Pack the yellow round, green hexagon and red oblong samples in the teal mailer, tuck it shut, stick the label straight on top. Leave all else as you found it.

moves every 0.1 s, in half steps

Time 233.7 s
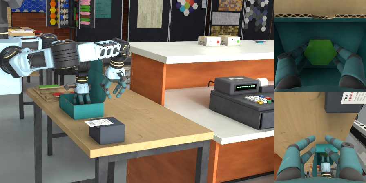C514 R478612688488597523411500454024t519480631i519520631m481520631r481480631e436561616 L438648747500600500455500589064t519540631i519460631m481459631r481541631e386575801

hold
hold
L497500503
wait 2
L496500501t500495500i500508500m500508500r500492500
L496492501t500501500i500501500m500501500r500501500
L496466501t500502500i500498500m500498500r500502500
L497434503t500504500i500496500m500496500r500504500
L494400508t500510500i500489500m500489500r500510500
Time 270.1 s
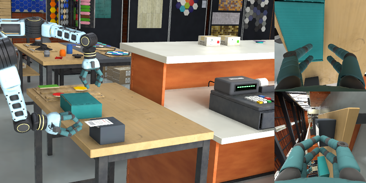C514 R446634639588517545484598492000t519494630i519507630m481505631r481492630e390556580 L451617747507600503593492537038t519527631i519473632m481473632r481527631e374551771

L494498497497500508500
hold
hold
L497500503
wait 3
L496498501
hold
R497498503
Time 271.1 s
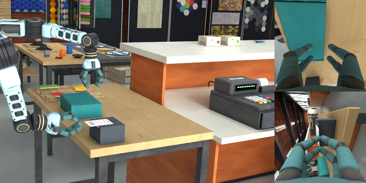C514 R446634639588517545484598492000t519494630i519507630m481505631r481492630e390556580 L450617747505600502593495537038t519527631i519473632m481473632r481527631e375552768

hold
hold
hold
R521498513 Lt500494500i500506500m500506500r500494500
R542498523t500497500i500501499m500501499r500499499 Lt500489500r500490500
R555498530t500490501i500508501m500510501r500492501 Lt500495500i500506500m500506500r500495500
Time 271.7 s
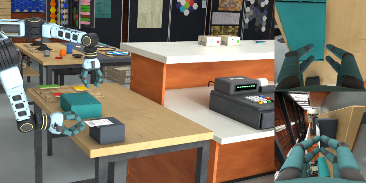C514 R449634641588517545485599493000t519494630i519508630m481506630r481492630e391557581 L450616747505600502593494537029t519522631i519476632m481476632r481523631e375552768

R552498527t500486501i500513501m500515501r500487501 Lt500495500i500506500m500506500r500495500
R534498520t500488501m500514501 Lt500497499i500505499m500505499r500496499
Rm500508500r500493500 Lt500488496i500516494m500516494r500483494
Rt500498500i500503500 Lt500496499i500507498m500507498r500494498
Lt500491497i500516494m500516494r500486495
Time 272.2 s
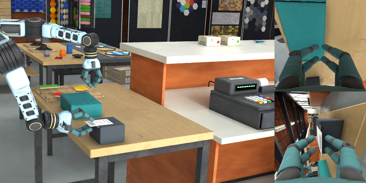C514 R456633644588517545484599492025t519479631i519520631m481520631r481480631e394559582 L450616747505600502593494537006t519512629i519489628m481489628r481510628e375552768

Rt500501500r500501500 Lt500505502i500494503m500494503r500507503
Ri500499500r500501500 Lm500493503
Rm500499500
Rt500501500r500501500
L496500504
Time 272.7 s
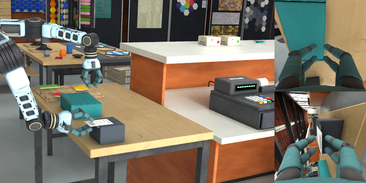C514 R456633644588517545484598492023t519480631i519520631m481520631r481480631e394559582 L450617747505600502593495537016t519516631i519484631m481485631r481516631e375552768

hold
hold
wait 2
Rt500505500i500495500m500495500r500504500
hold
Rt500505500i500495500m500495500r500504500
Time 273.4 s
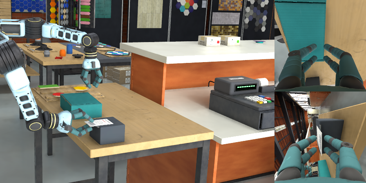C514 R456633644588517545484598492016t519484631i519516631m481516631r481483631e394559582 L450617747505600502593495537016t519516631i519484631m481484631r481517631e374552768

Rt500505500i500495500m500495500r500504500
Rt500505500i500495500m500495500r500504500
Rt500505500i500495500m500495500r500504500
Rt500505500i500495500m500495500r500504500
Rt500505500i500495500m500495500r500504500
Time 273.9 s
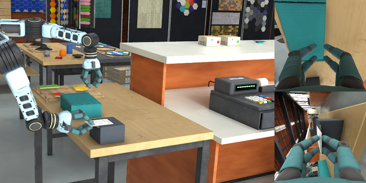C514 R456633644588517545484598492002t519492631i519510631m481510631r481489631e394559582 L450617747505600502593495537016t519516631i519484631m481484631r481517631e374552768

Rt500504500i500495500m500495500r500504500
Rt500501500i500496500m500496500r500504500
Rr500504500
Rt500505497i500494497m500494497r500504498
Rt500512494i500486492m500486492r500512493
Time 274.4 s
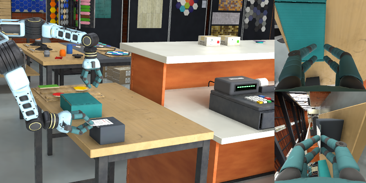C514 R456633644588517545484598492000t519493632i519507632m481506632r481492631e394559582 L450617747505600502593495537016t519516631i519484631m481484631r481517631e374552768

Rt500517491i500478487m500478487r500520488
R497488500t500517491i500477486m500477486r500521487
R493470499i500478487m500478487r500520489
R489442503499500501500
R483414514497502506500
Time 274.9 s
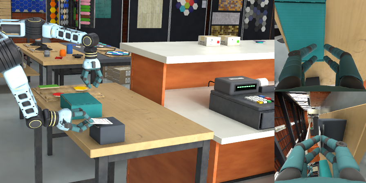C514 R456630644588518544484598492000t519495631i519506631m481504630r481494630e391556581 L451617747505600502593495537016t519516631i519484631m481484631r481517631e374552769

R477412542496502507500
R471436582496502510500
R466466614496502510500
R465488633496502510500
R462496638497502508500
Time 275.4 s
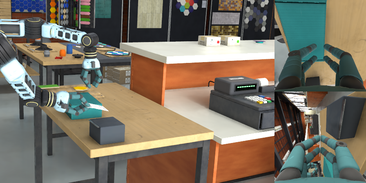C514 R451618657587524542478597490000t519495631i519506631m481504630r481493630e391555580 L450617747505600502593494537016t519516631i519483631m481484631r481517631e375552768

R460500637496502507500 L497498500
R457498637494502508500
R457498637496502510500
R456498638496502510500
R459498638496502510500
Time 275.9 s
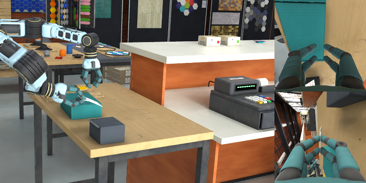C514 R444618688586531539471595487000t519495631i519506631m481504630r481493630e412571599 L450617747505600502593494537016t519516631i519483631m481484631r481517631e374552768

R459498638496502510500
R459498638496502510500
R457498637496502510500
R457498637496502510500e521542656
R459498638496502510500
